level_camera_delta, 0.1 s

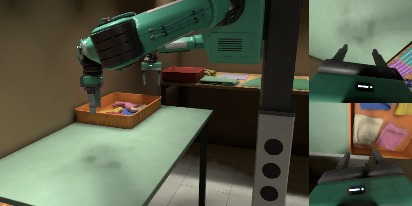R -19 334 1706, 0 100 -1, -99 0 10, 70. L -212 288 1033, 0 100 0, -2 0 -100, 80. Base. Camera 489, 0 26 97, 100 1 0

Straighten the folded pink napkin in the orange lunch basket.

R465506511500516500506 L500500500500500500500 B500500500
